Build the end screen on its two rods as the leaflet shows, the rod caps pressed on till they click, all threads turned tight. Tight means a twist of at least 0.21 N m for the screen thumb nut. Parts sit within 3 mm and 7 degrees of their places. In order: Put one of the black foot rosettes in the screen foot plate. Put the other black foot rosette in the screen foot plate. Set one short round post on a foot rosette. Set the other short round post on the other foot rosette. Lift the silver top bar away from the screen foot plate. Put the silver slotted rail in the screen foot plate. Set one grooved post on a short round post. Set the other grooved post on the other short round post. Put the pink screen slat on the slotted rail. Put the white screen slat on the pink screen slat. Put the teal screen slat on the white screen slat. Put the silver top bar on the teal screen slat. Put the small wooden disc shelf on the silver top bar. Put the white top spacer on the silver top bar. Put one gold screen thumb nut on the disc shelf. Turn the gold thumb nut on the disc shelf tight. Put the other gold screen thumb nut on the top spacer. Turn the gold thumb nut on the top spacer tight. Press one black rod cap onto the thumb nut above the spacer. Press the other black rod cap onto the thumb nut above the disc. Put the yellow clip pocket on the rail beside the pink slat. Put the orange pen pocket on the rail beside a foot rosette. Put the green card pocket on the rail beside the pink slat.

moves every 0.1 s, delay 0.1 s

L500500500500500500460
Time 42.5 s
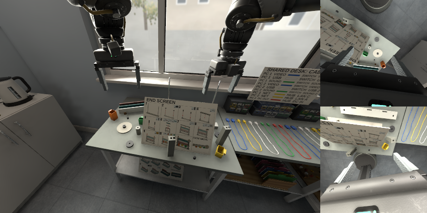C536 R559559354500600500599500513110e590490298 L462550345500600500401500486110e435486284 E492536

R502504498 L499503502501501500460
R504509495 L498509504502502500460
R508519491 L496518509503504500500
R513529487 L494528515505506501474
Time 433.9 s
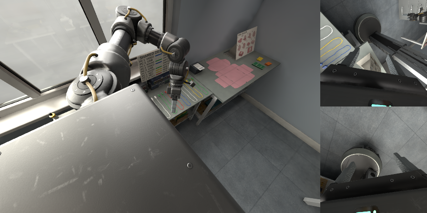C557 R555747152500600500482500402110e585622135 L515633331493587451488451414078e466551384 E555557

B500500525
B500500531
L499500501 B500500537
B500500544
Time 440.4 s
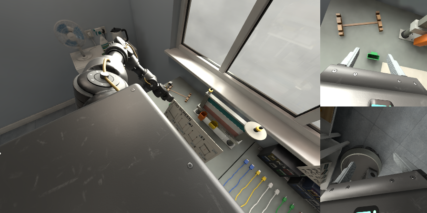C557 R555747151500600500482500402110e585622136 L522685388548581533557500418078e447578380 E555557

L502534496e518522495
L504523493
L505514491
L504506494
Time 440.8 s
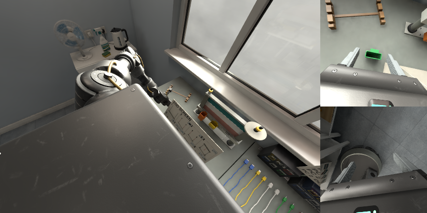C557 R555747151500600500482499402110e585622136 L523699386548581533557500418078e456588377 E555557

hold
hold
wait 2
L499506500
L499513501
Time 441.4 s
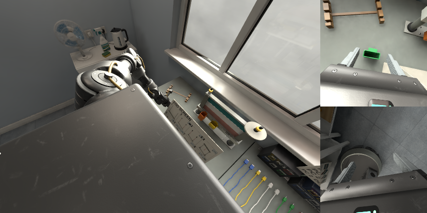C557 R555747151500600500482500402110e585622136 L524700385548581533557500418078e457590377 E555557

L499520501
L500523501
L499521500
L500515500
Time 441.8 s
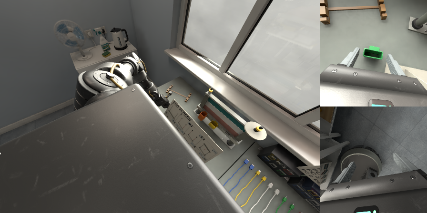C557 R555747151500600500482500402110e585622136 L524707385548581533557500418078e460595375 E555557

L500507500
hold
L500500500
hold
L500500500500500500475
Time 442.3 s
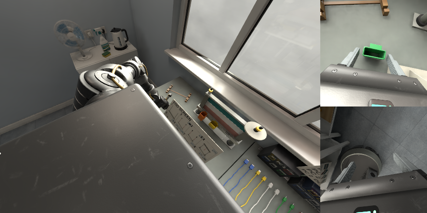C557 R555747151500600500482500402110e585622136 L524711385548581533557500418078e461598373 E555557

hold
hold
hold
hold
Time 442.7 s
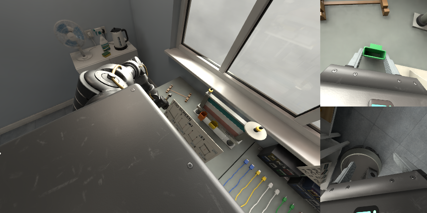C557 R555747151500600500482500402110e585622136 L524711385548581533557500418057e461598373 E555557

hold
L500499500501500500494
L500493500
L500485500
L501475502
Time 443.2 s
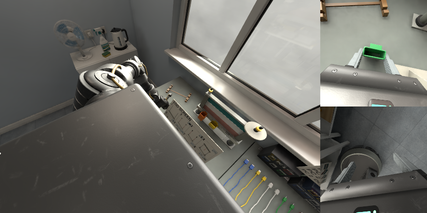C557 R555747151500600500482499402110e585622136 L524708385548581534557501418057e460596374 E555557

L501467503
L501464505
L500467507e488475508
L500470508e489477507
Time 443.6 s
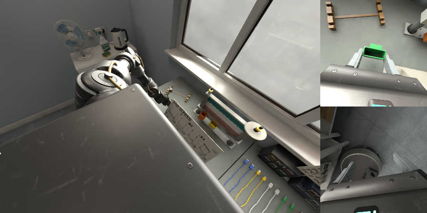C557 R555747151500600500482500402110e585622136 L524694387548581534557501418057e454586378 E555557

L499472507499499500500e488480505
L499469504e485479504
L500462502e483475504
L500455500e480473503
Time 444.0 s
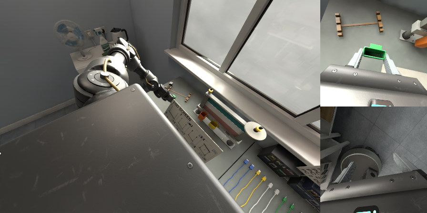C557 R555747151500600500482499402110e585622136 L524683389548581534558500419057e450579379 E555557

L502449498e479474501
L510451490501500500500e491477502
L520458481
L531469473501500501500
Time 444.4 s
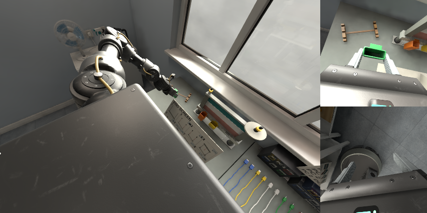C557 R555747151500600500482500402110e586622136 L526663386548581535558501419057e443568381 E555557

L538477468
L541483465501500501500
L541485463501501501500e567493503
L540487463501501501500e574491498
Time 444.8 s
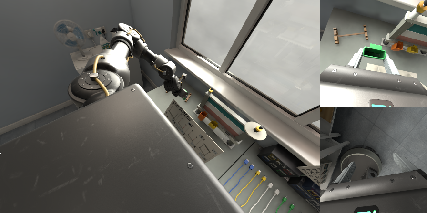C557 R555747151500600500482499402110e585622136 L541653373547581536558502418057e458566383 E555557

L540488463502500502500e581493491
L540490463e581494484
L541491463501500501500e578490476
L540492463501500501500
